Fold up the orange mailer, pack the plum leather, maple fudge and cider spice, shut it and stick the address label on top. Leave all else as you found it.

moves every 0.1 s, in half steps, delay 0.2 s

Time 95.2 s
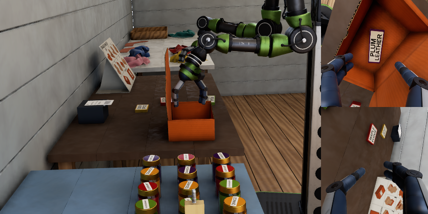C516 R524600800432559456451419467042t500470645i512529647m488529647e623557768 L520610655495600500409495458095t500556645i512444646m488444647e625555655

L540498661496522499500
L534510663498524499500
L524518663497526497500
L499524661499524496500
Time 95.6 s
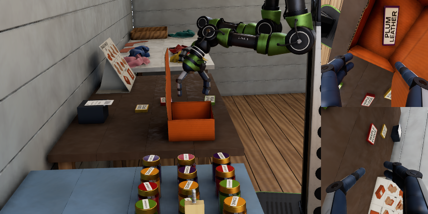C516 R524600800432559456451419467042t500470645i512529647m488529647e623557768 L525607679495600497406494467095t500556645i512444646m488445647e623556648

L473528656501522496500
L445530651503520495500
L427528644504516493500
L418524642505516495500
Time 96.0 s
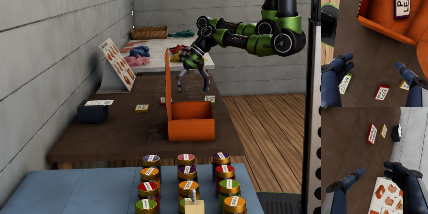C516 R524600800432559456451420467042t500470645i512529647m488529647e623557768 L526610703496600496402495480095t500556645i512444646m488445647e611557652

L416518643505514495500
L421516644503516497500
L423512645503516497500
L423510643504516499500
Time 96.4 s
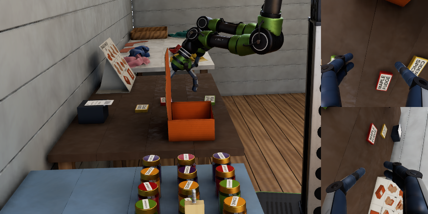C516 R524600800432559456450420467042t500470645i512529647m488529647e623557768 L514615725499600498401499488095t500556645i512444646m488445647e594556667

L425506637504514499500
L446502601
L469498559502506501500
hold
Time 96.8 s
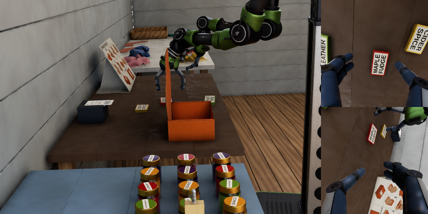C516 R524600800432559456450420467042t500470645i512529647m488529647e623557768 L502617747500600499400500496095t500556645i512444646m488445647e578549685

hold
hold
hold
L500522500t500496500i500505500m500504500
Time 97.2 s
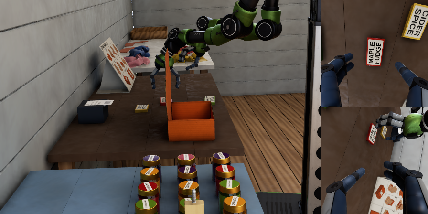C516 R524600800432559456451419467042t500470645i512529647m488529647e623557768 L498617754500600500400500499095t500556645i512444646m488445647e573545692

L500544502t500495500m500505500
L500564502t500495500i500506500m500505500
L500572502t500495500i500506500m500505500
L500574500t500495500i500506500m500505500
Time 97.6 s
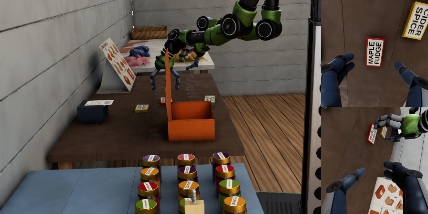C516 R524600800432559456451419467042t500470645i512529647m488529647e623557768 L497619754500600500400500499089t500554645i512447646m488447646e572544692

L502570500t500495500i500506500m500505500
L503552497t500495500i500505500m500505500
Lt500495500i500505500m500505500
Lt500495500i500505500m500505500
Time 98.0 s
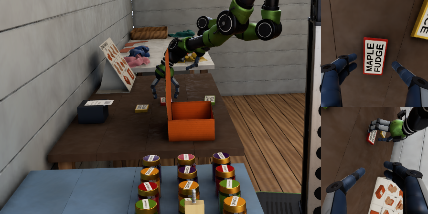C516 R524600800432559456451419467042t500470645i512529647m488529647e623557768 L497630755500600500400500499077t500548645i512454646m488453646e569540697

Lt500495500i500505500m500505500
Lt500495500i500505500m500505500
Lt500495500i500505500m500505500
Lt500495500i500505500m500505500
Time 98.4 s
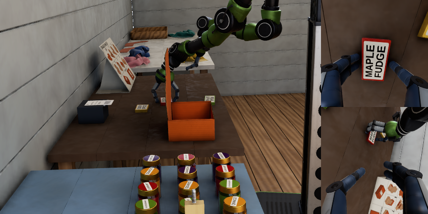C516 R524600800432559456451419467042t500470645i512529647m488529647e623557768 L497634755500600500400500499068t500543645i512458646m488457646e567539698

Lt500495500i500505500m500505500
Lt500495500i500505500m500505500
Lt500495500i500505500m500505500
Lt500501500i500500501m500505500
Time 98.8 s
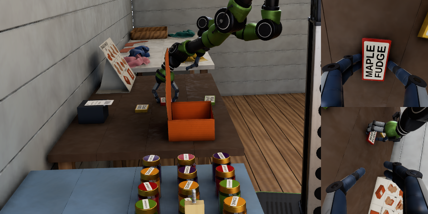C516 R524600800432559456451419467042t500470645i512529647m488529647e623557768 L497634755500600500400500499056t500536645i512464646m488463646e567539698

Lt500501500m500501500
Lt500494499i500504500m500503500
L501494498t500486497i500509498m500507499
L501470498t500482496i500512498m500511498
L501442498i500513497
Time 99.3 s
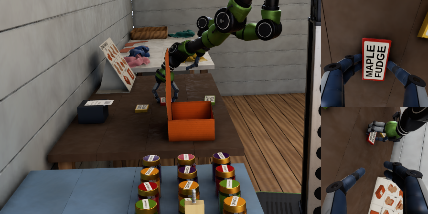C516 R524600800432559456451419467042t500470645i512529647m488529647e623557768 L497634755500600500400500499052t500535645i512466647m488466647e567539698

L502416500i500514497m500513497
L502408500
L503428497m500513498
hold
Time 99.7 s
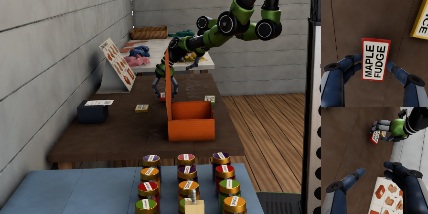C516 R524600800432559456451419467042t500470645i512529647m488529647e623557768 L497626755500600500400500499050t500533645i512466647m488466646e570542695

L501480498
hold
hold
hold
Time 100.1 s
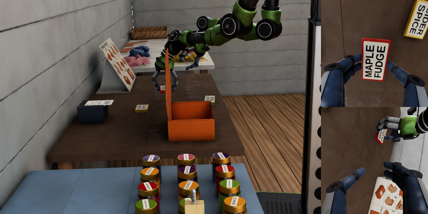C516 R524600800432559456451419467042t500470645i512529647m488529647e623557768 L497619755500600500400500499050t500533645i512466647m488466647e572544693

L501498498
hold
hold
L501498496
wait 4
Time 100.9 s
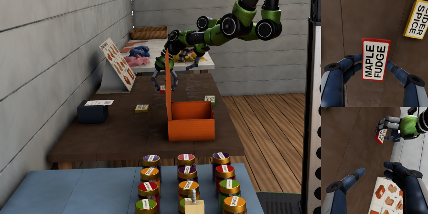C516 R524600800432559456451419467042t500470645i512529647m488529647e623557768 L497619755500600500400500499050t500533645i512466647m488466647e572544693

L522494454500490498500
L543492410498480499500
L562486370498470499500
L569478354498466500500
L572470352499464502500
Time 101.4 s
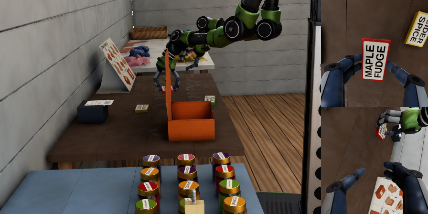C516 R524600800432559456451419467042t500470645i512529647m488529647e623557768 L501619748500600499400500493050t500533645i512466647m488466647e575547689

L576466353497464505500
L582464358496462507500
L584460359494462508500
L577458357494460508500
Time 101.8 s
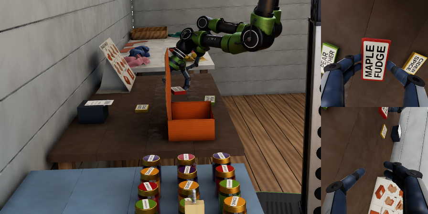C516 R524600800432559456451419467042t500470645i512529647m488529647e623557768 L512615726499600499403499475050t500533645i512466647m488466647e589555672

L564456353494458510500
L542460346496454507500
L520466339499452506500
L498476336503450503500
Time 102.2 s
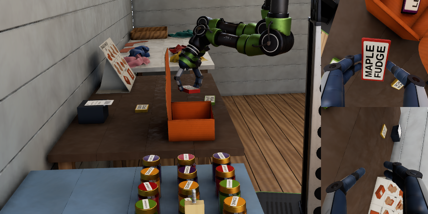C516 R524600800432559456451419467042t500470645i512529647m488529647e623557768 L523609705495600496411494456050t500533645i512466647m488466647e604558658

L486486335505452503500
L480498334507454503500
L478506335507458503500
L475512333508460500500
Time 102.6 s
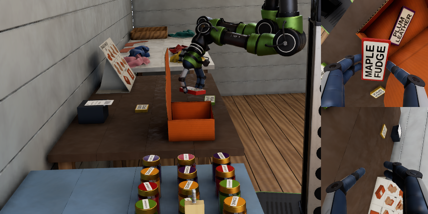C516 R524600800432559456451419467042t500470645i512529647m488529647e623557768 L524605680494600497425493435050t500533645i512466647m488466647e614557651

L473516342508462498500
L478514382506470499500
L485508429
hold
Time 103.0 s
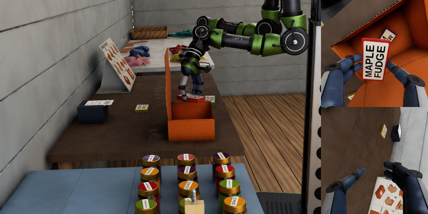C516 R524600800432559456451419467042t500470645i512529647m488529647e623557768 L521607656495600501440497420050t500533645i512466647m488466647e619557653

L497500488
hold
L501500498498500500500
L501504498
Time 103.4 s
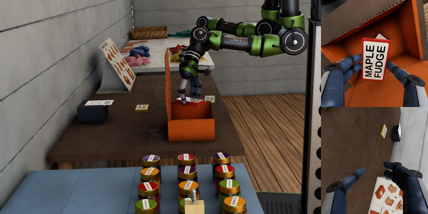C516 R524600800432559456451419467042t500470645i512529647m488529647e623557768 L519608650495600501444498417050t500533645i512466647m488466647e618557655

L501524498
L501548498
L501568498
L501578498
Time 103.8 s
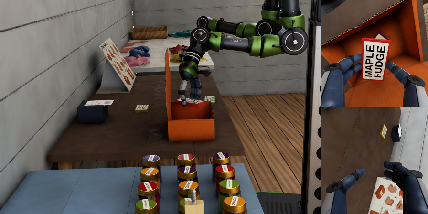C516 R524600800432559456451419467042t500470645i512529647m488529647e623557768 L519609650495600500444497417050t500533645i512466647m488466647e618557655

L502582500
L502580500
L502568500
L502550500
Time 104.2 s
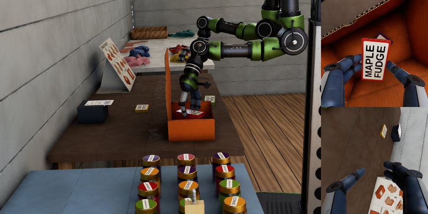C516 R524600800432559456451419467042t500470645i512529647m488529647e623557768 L519621650495600500444498417050t500533645i512466647m488466647e617557655

L502530500
hold
hold
hold
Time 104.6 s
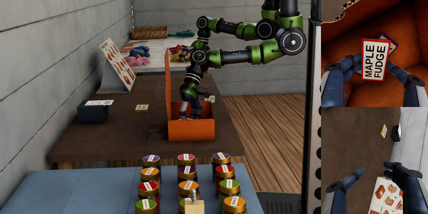C516 R524600800432559456451420467042t500470645i512529647m488529647e623557768 L519629650495600500444498417050t500533645i512466647m488466647e616557655

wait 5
L502500501t500493499i500507499m500507499
Lt500501500i500501500m500501500
Lt500501500i500498500m500498500
Lt500502500i500497500m500497500
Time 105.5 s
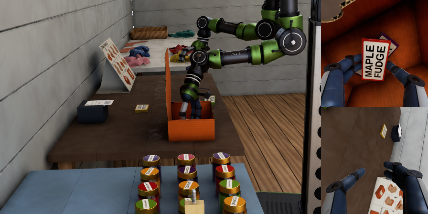C516 R524600800432559456451419467042t500470645i512529647m488529647e623557768 L519630650495600500444497417050t500533645i512466647m488466647e616557655

Lt500503500i500496500m500496500
Lt500508500i500492500m500492500
Lt500516500i500485500m500485500
Lt500519500i500483500m500483500
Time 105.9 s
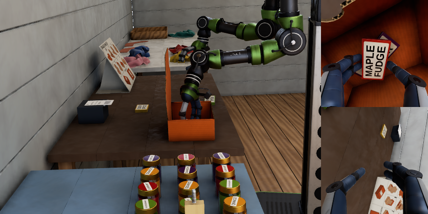C516 R524600800432559456451419467042t500470645i512529647m488529647e623557768 L519630650495600500444497417054t500536645i512464647m488464647e616557655

Lt500514500
hold
hold
hold
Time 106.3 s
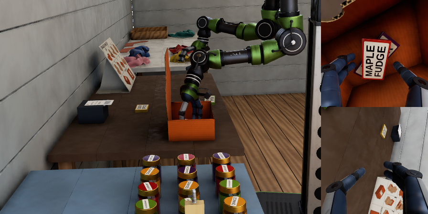C516 R524600800432559456451419467042t500470645i512529647m488529647e623557768 L519630650495600500444497417090t500554645i512447647m488447647e616557655

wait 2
L501478498
L501438498
L502402500
L502378500
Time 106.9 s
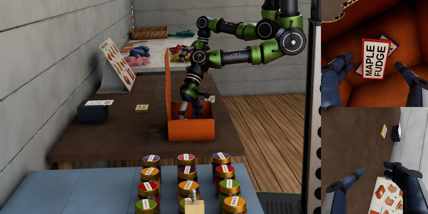C516 R524600800432559456451419467042t500470645i512529647m488529647e623557768 L519629650495600500444497417094t500556645i512445647m488445647e616557655

L508384527498510500500
L519406574495524497500
L531438622491540496500
L536466654487550497500
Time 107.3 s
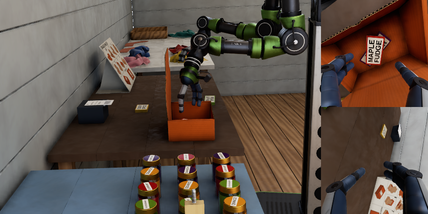C516 R524600800432559456451419467042t500470645i512529647m488529647e623557768 L520612651494600500443497418094t500556645i512445647m488445647e618557655

L539488667485556497500
L541504673485558499500
L535518675487560497500
L527530675491562496500
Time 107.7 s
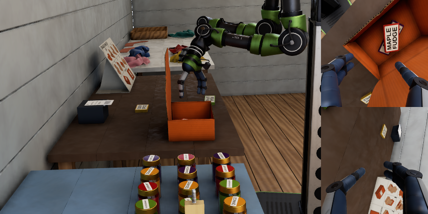C516 R524600800432559456451419467042t500470645i512529647m488529647e623557768 L524606673495600494424492435094t500556645i512445647m488445647e618557651

L501534670492562494500
L469536664494560493500
L432532647496554493500
L397526629500546492500
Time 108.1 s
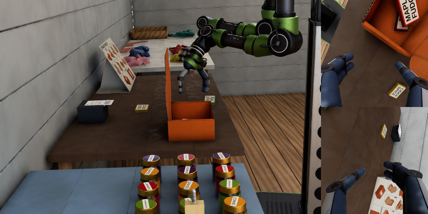C516 R524600800432559456450420467042t500470645i512529647m488529647e623557768 L526610699495599489408491463094t500556645i512445647m488445647e610557652

L369520607502538491500
L350516587506534490500
L337514569510530491500
L331516550512528491500
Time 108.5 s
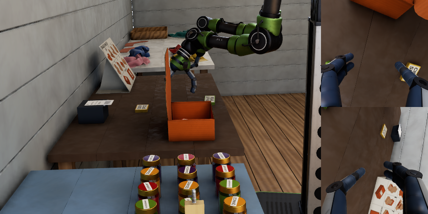C516 R524600800432559456450420467042t500470645i512529647m488529647e623557768 L511614719497599488401495486094t500556645i512445647m488445647e595557666

L325512535515526494500
L323506525518524496500
L349498515516518500500
L399494505
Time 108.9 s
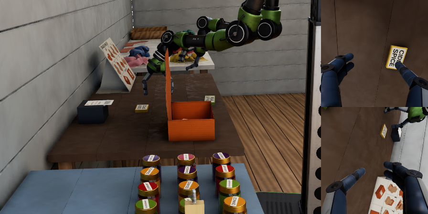C516 R524600800432559456450419467042t500470645i512529647m488529647e623557768 L486617727501600494400501501094t500556645i512445647m488445647e575550679

L449494500
hold
hold
hold
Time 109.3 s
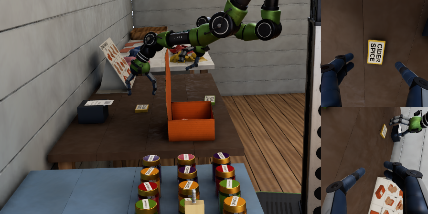C516 R524600800432559456450420467042t500470645i512529647m488529647e623557768 L470617728501600499400501507094t500556645i512445647m488445647e560541684

hold
hold
hold
L500500498
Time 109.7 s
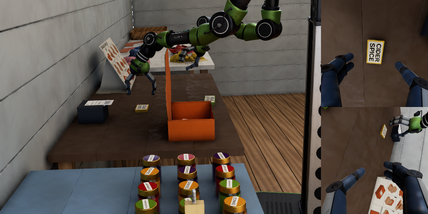C516 R524600800432559456451419467042t500470645i512529647m488529647e623557768 L470617728500600500400500507094t500556645i512445647m488445647e560541684

hold
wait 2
L501520498t500495500i500504500m500504500
L503542497i500505500m500505500
L503564497t500495500
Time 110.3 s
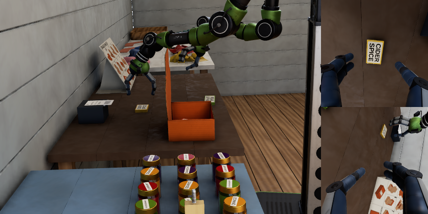C516 R524600800432559456451419467042t500470645i512529647m488529647e623557768 L469617728500600500400500507094t500556645i512445647m488445647e559541684

L503572497t500495500i500505500m500505500
L501574498t500494500i500505500m500505500
L503570497i500505500m500505500
L503550497t500495500i500505500m500505500
